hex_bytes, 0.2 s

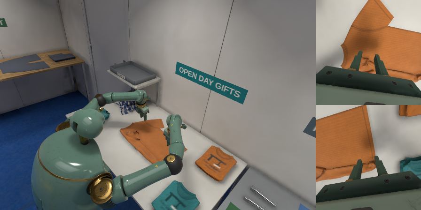R 133 873 817, 1 100 0, 68 -1 -73, 36. L -62 864 1090, 12 99 10, 65 0 -76, 36. Base. Camera 997, 3 56 83, 100 -5 0

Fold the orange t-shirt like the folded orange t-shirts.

9018007BF7E990E7FEAC08E97E47DD7F29517FBACC800800800
